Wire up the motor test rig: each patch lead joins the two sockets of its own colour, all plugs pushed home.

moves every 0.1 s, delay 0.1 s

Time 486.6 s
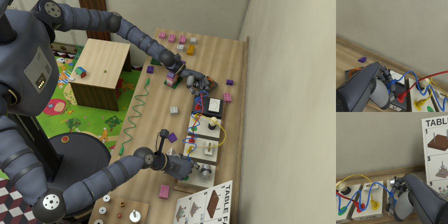C555 R528758372538573556583500444002t519534606i520557608m507545562r490543555l478542550e425708315 L545758452527552419405501469001t519464606i519443608m507454562r490456555l477458550e444725533

hold
Lt501491496i501511492r500500501
hold
hold
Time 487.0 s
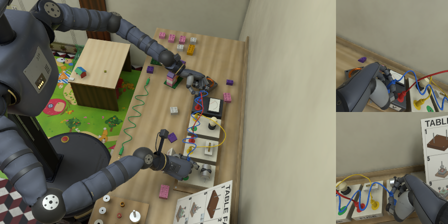C555 R528758372538573556583500444002t519534606i520557608m507545562r490543555l478542550e425708315 L545758452527553419405501469001t518465606i521443608m507455561r490456555l477458550e444725533

hold
Rt500512494
hold
hold
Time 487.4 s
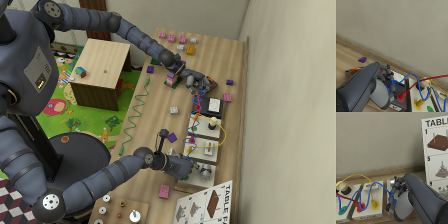C555 R528758372538573556583500444002t518534606i520557608m507545562r490543555l478542550e425708315 L545758452527553419405501469001t518465606i523443607m507455561r490456556l477458550e444725533

hold
hold
L500502501498498502500
L500502501497496503500t503491496i498511492m500500501l501500501
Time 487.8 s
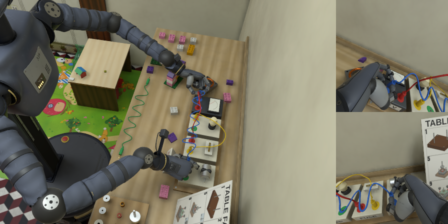C555 R528758372538573556583500444002t518534606i520557608m507545562r490543555l478542550e425708315 L545758452527552419405501468001t518465606i523443607m507455561r490456556l477458550e444725533

L500502501495494504500
L500501501494492504500
L500502501493491504500i502510494
L499502501493491504500
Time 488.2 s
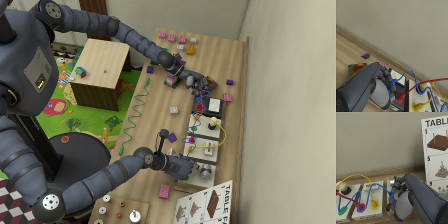C555 R528758372538573556583500444002t518534606i520557608m507545562r490543555l478542550e425708315 L545758452534547418410491458001t520465606i519443607m507455562r490456556l478458551e441732530

L499502501493492505500
L500501501494492504500
L500501501495493503500
L500502501496495502500
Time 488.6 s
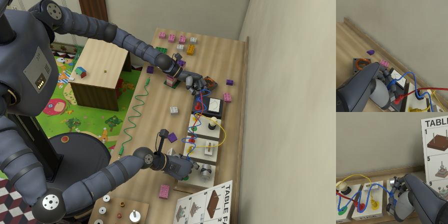C555 R528758372538573556583500444002t518534606i520557608m507545562r490543555l478542550e425708315 L545758452541542419416482449001t520465606i519443607m507455562r490456556l478458551e438737527

L500502501497497501500
hold
hold
L501501501502501498500
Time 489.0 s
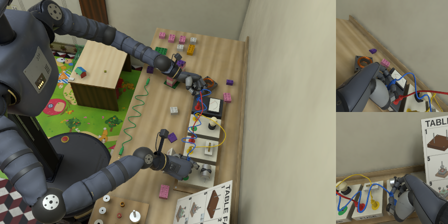C555 R528758372538573556583500444002t518534606i520557608m507545562r490543555l478542550e425708315 L545758452543540419418480447001t520465606i519443607m507455562r490456556l478458551e438738526

L502502500503502497500
L503502500503502495500
L503502500504502494500
L503502500504503494500
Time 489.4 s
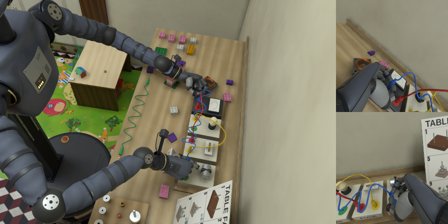C555 R528758372538573556583500444002t518534606i520557608m507545562r490543555l478542550e425708315 L546758451543541420415489448001t520465606i519443607m507455562r490456556l478458551e438739525

L503502500504503494500
L503502501504502494500
L502502501503501496500t499490495i502510493
L501502501
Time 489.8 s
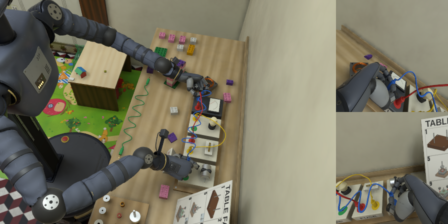C555 R528758372538573556583500444002t518534606i520557608m507545562r490543555l478542550e425708315 L547758451544543421413498451001t520465606i519443607m507455562r490456556l478458551e438739524

hold
hold
hold
hold
R499502501500500501500 L500502500
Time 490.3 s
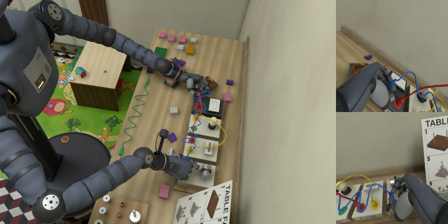C555 R528758372538573556583500444002t518534606i520557608m507545562r490543555l478542550e425708315 L547758451544543421413498451001t519465606i519443607m507455562r490456556l478458551e438739524

R499503500501500502500 L500503500
R499504500501500502500 L500504500
R500505501501500502500 L500504501
R500505502500500502500
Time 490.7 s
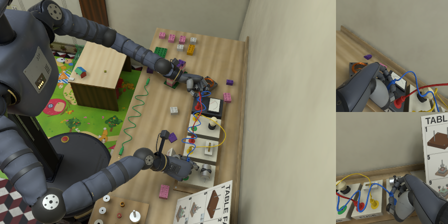C555 R527759372536574557583503444002t518534606i520557608m507545562r490543555l478542550e426707316 L547759451544543421413498451001t519465606i519443607m507455562r490456556l478458551e438740524

R500505502 L501503502
R500505501 L501504501
R500506501 L500504501
R499506501 L500504501
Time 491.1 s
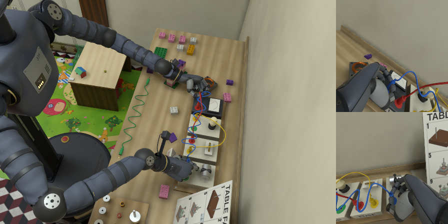C555 R528761372535574557583504444002t518534606i520558608m507545562r490543555l478542550e426708316 L547760451544543421413498451001t519465606i519443607m507455562r490456556l478458551e437740523

R499505501 L500503501
Rt502514492i501487492l500499501
Rt503516490i502485490
R500503502t502518489i501483488
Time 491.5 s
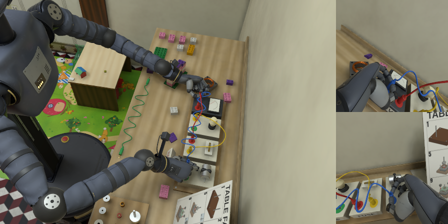C555 R527762372535574557583504444001t518535606i523557608m507545562r490543555l478542551e426708316 L547761451544543421413498451001t519465606i519443607m507455562r490456556l478458551e437740523

Rt503520487i500481486 Lt499491496i502511493
Rt504523485i503479484
Rt504524484i504478484
hold
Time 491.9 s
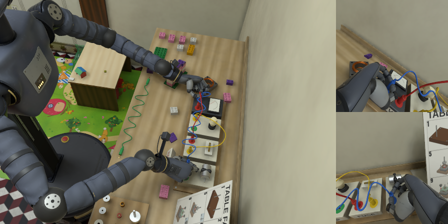C555 R528762371536574557583504444002t518535607i519558608m507545562r490543556l478541551e426708316 L547761451544543421413498451001t519465606i519443607m507455562r490456556l478458551e437740523

hold
L500502502500499499500
L499502502500498499500
L497503502500497499500
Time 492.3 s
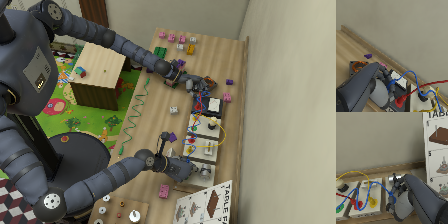C555 R528762371536574557583503444002t518535607i519558608m507545562r490543556l478541551e426708316 L547761451545543422414499449001t518465606i519443607m507455562r490456556l478458551e436742523

L497504503500497499500e495509491
L497504503500497499500t500489495i503513491e496507492
L497504503t500486493i503515489e498505494
L498505503t501484491i504517487e499505494
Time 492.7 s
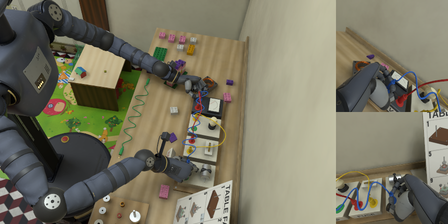C555 R528762371536574557583504444002t518535607i519558608m507545562r490543556l478541551e426708316 L546761452549542424416501446001t518465606i518443607m507455562r490456556l478458551e435743522

L499505502t502481490i505519486
L500505502t502479488i504521484
Lt503478487i505522482
hold
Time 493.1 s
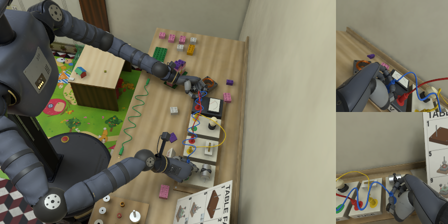C555 R528762371536574557583504444002t518535607i519558608m507545562r490543556l478541551e426709316 L545762452549542423416501446001t518465606i519443608m507455562r490456556l478458551e434744522

hold
R500504502 L500505502
R500507502500500501500 L501507501501500501500
R501509501 L501508501
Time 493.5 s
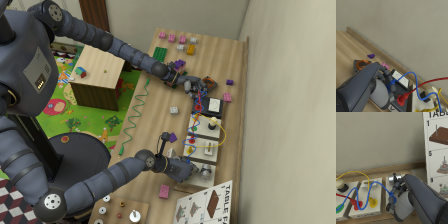C555 R528762371536574557583504444002t518535607i519558608m507545562r490543556l478541551e426709316 L545762452549542424416501446001t518465606i519443608m507455562r490456556l478458551e434744522

R501509501e497498497 L501509501500500502500
R501509502500500502500
R501509502 L501509501
R501509502500500501500
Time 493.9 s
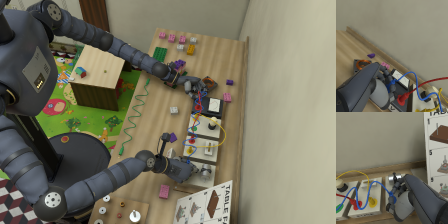C555 R528763371535574557583504444002t519534607i519557608m507545562r490543556l478541551e427708317 L545762452549542424416500446001t518465606i519443608m507455562r490456556l478458551e434744521

hold
hold
R500505502t502523484i504480486 L501505501500500500500t502480488i505521483
R500502502500500500500t501516490i503486491 L500503501t501486493i503515489
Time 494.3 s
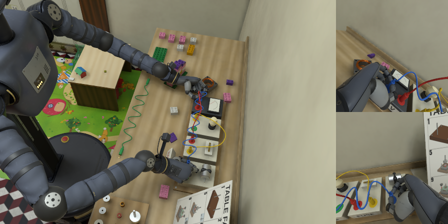C555 R528763371535574557583504444002t519534607i519557608m507545562r490543556l478541551e427708317 L545763452549542424416500446001t518465606i519443608m507455562r490456556l478458551e434744521

Rt501506497i501495497 L500502501t500495498i501506497
Rt500499500i501500500 Lt500501500i500499500
Rt500498500i500502500 Lt500502500i500498500
Rt500496500i499503500 Lt500504501i500497500
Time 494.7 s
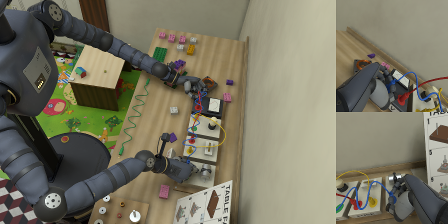C555 R528763372535574557583504444003t519534607i519558608m507545562r490543556l478541551e426708317 L545762452549542424416500446003t518466606i519442608m507455562r490456556l478458551e434744521

Rt500496500i499504500 Lt500503500i500497500
Ri500503500 Lt500503500
Rt499500500i500503500m500499505r500498504l501499504 Lt500500499i500497500m500501504r500501502l500501501
R500499501m500499506r500499503l500499503 L500500501501500500500m500501506r500502505l501502505
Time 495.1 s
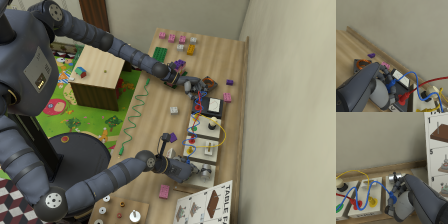C555 R528763372535574557583504444009t519529607i518562608m507545562r490543556l478541551e426708317 L545763452549542424416500446008t518470606i519439608m507455563r490456556l478458551e434744521

R500496502m500500506r500498506l501498506 L501496501506500503500t500499500i499499500m500500506r501504505l500501503
R500493503m499500506l500500503 L501492501511500506500m500500506r500501504l501502505
R500491503m499500505l500500503 L500490501514500508500m500500505r500499504l501501504
R500492503m500499505r500500502l500500502 L499492501513501508500m500501504r500499503
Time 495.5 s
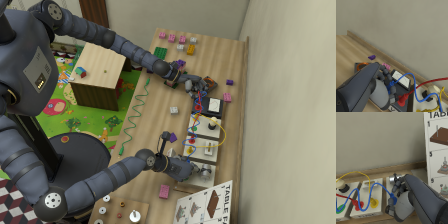C555 R528760372535574557583504444008t518530607i518564608m506544571r490540562l478540557e426707316 L545760452545556430416501446008t518469606i518437608m507456571r490459562l479461557e439739523

R500495503r500500502 L499495501508501506500r500500502
R500499502r500500502 Lm500500502r500501501l500500502
Rr500500502l501500501 L500502501501500500500r500501501
Rt499504500i500496500r500500502 Lt499496500i500504500r500501502
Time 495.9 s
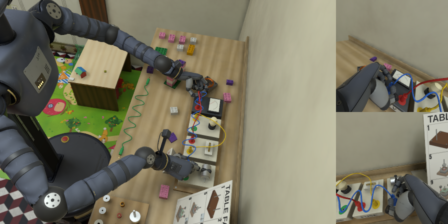C555 R528759372535574557583504444008t518530607i518564608m507543574r490540564l478540558e427707316 L545759452542563434415500447007t518469606i518437608m507456574r490459564l479461559e441736524

Rt499505500i500495500 L500501501500500500500t500495500i501505500
Rt500504500i500495500 Lt500496500i501505500
Ri500496500 Li500504500
Rt500502500 Lt500498500i500502500
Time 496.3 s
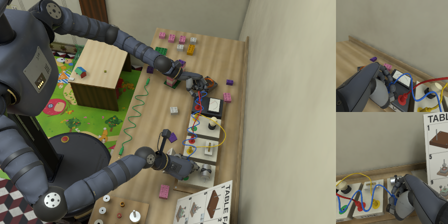C555 R528759373535574557583504444002t517534607i518559608m507543574r490540566l479540559e427707316 L545759452542563434415501447001t518465606i519442608m507456574r490460566l479461560e441736524

Ri500498500
Rt500503500i500499500 Lt500502500
Rt500500499i500497499 Lt500499498i500504498m500500499r500500499l500500499
Rt501503497i501494497m500500498r500500498l500500498 L501502501t500496497i501507497m500500497r500500497l501500497
Rt501506496i502491496m500500497r500500497 Lt501492496i502508496
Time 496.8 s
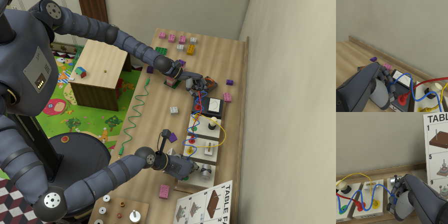C555 R528759372535574557583504444000t517535606i519556608m507543574r490540566l479540559e427707316 L545759452542563434415501447000t517465606i519445607m507456573r490460565l479461559e441736524

Rt501507496i502492496m500500497l501500497 Lm500500497r500500497
Rt500506498i501494497m500500497r500500497 Li501507496m500500497r500500497l501500497
Rm500500497r500500497l501500498 Lm500500497
Rm500500497l500500498 Lm500500497r500500497
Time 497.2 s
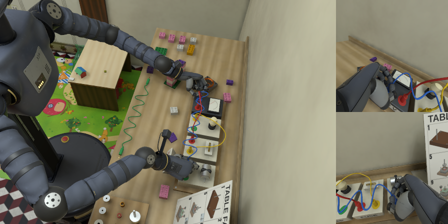C555 R528759373535574557583504444000t517537605i519554608m507544570r491540562l479540556e427707316 L545759452542563434415501447000t517463605i519446607m507456569r490460561l479461555e442736524

Rt501504499m500500497r500500497l500500498 Li501507497m500500497r500500497l500500498
Rt501503499i501496498m500500497l500500498 Lt501497499i501504498m500500497l500500498
Rt501502500i500497499m500500497l500501498 Lt500499500i500503499m500500497r500499498l500499498
R499501501t501501500i500498499m500501499r499502499l500501499 L499502501m500500499
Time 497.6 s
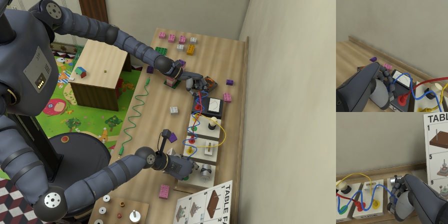C555 R528759373535574557583504444000t517537606i519554608m507544566r491540559l479540553e427707316 L545759452542563434415501447000t517464605i519446608m507456565r491460558l479460553e442736524

Rm500500501r499502500l500501501 Li500502499m500500501r499498500l500499501
Rm500500502r499501501l500500502 Lr499499502
Rm500500503r500500502l500499502 Lm500500502
Rt501501500m500500503r500500503l500499502 Ll500500501
Ri500498499m500500503r500500503l501499502
Rm500500503 L500504501
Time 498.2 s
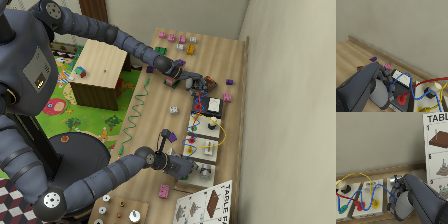C555 R528759372535574557583504444000t517536606i519555608m507544569r490541562l478540556e427707316 L545759452542563434415501447000t517464606i519445608m507456567r490459560l478459554e441736524

R499501500t501501500r500499502l501500502 L501507501500500501500
R499503500 L501510501i501503499
R500507500m499500501l500500501 L501513500500500502500t501497499i501504498
R501510501500500501500i500498499r500500501 L500515500t500495499i501505498m500500498r500499498l501500499
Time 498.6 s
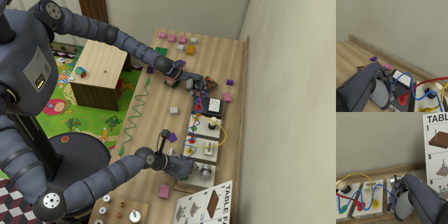C555 R528759372536574557583504444000t517536607i519555608m507544571r490540564l479540558e426707316 L545760452542563434415500447000t518464605i519445608m507456567r490459560l478459554e442736524

R501513501500500502500m500500501 L501517501t500495498i501506497m500500497l500499498
R500516501t500503498i500497499 L501517501501499502500t500494498r500499497
R500518501t500505497i500496499m500500498r500501498l500500498 L501521501501499503500i501507497m500499498l500499498e504503491
R501521501499501503500t501508497i501494499m500500497r500500497 L502524500t500493498r500499498e503504491
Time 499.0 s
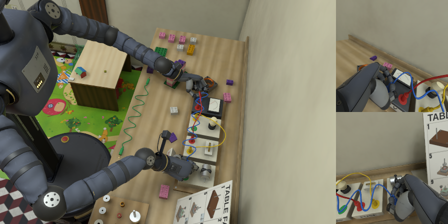C555 R528760372536573558583504444000t518535607i519554605m507544572r490541564l479540557e427708317 L545761452542563435416500446000t519463604i520446606m507456564r490458557l478458552e442736523

R501524501499501504500t501510496i501493499m500500497r500500497l501501498 L502527500501500504500m500499499
R501527501m500500497r500500497l501501498 L502528500
R501529501500500504500m500500497r500500497l501501498
R500527500m500500497l500500498 L501528501
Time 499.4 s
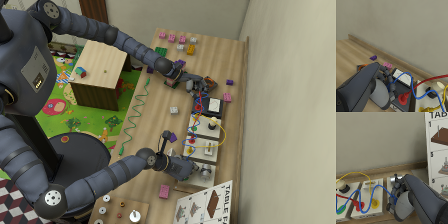C555 R529761373535574557583504444000t518536606i520552604m507544568r490541560l479540555e428708318 L546761452542563434416500446000t520463604i520446605m507455563r490457556l478458551e443736522

R499526500m500500497r500501497l500500498
hold
Rm500501498l500501498
hold
Rm500501498r499501499
hold
R499523500 L501525500
R499517500500500502500 L501519500501500502500
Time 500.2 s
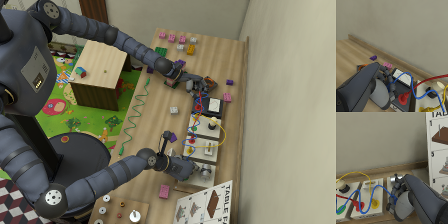C555 R529762373535574557583505444000t518536606i520552604m507545563r490542557l478541551e428708318 L545761452542563434416500446000t520463604i520446605m507455563r490457556l478458551e443736522

R499512501500500501500e491500492 L500513501500500501500
R499506501500500500500e492498492 L500507500500500500500
R500503501t500507496i500497500m500500501 L500504500t499495499i500506498
R500503501500500500500t500501498i499504501m500499505r500499503l500500502 Lt499500501i500499500m500501504r500502504l500500501
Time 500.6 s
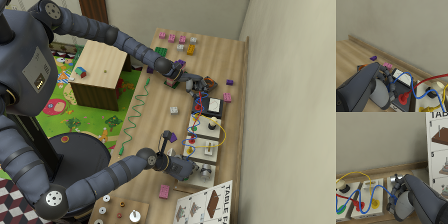C555 R528761373535574557583504444000t518536607i520552605m507545562r489542557l478541551e428707317 L545761452542563435416501447000t519463604i520446607m507455563r490457556l478458551e442737524

Rt500495500i498511502m500499509r500499504l501497505 Lt499506503i499491501m499502508r500504506l500501505
Rt500492500i498513502m500499506r501498508l501498504 Lt499508502i498489501m499501507r500502505l501502505
Rt500492501i498513503l500499503 Lt499509502i498489501m499500506r500500503
Ri499506501m500500502l500500502 Lt499505500i498494500m500500504r500500502l500500502
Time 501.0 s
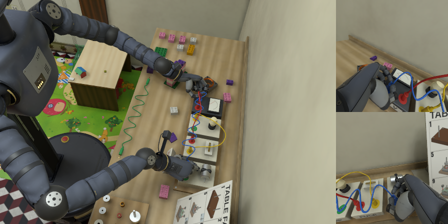C555 R528761373535574557583504444005t518532606i518561607m507544570r490541561l479539555e427708317 L545761452542563435416501446005t518468607i519439607m506457570r490460561l478459555e442737523

Rt500499500i500501500m500500504r500500502 Lt500501500i500499500m500500502r500500502l500500502
Rl500500502 Li500501500m500500502r500500502
R498499501 L499499503m500500501r500500502
R496496499l500500502 L498496505r500500502l500501501
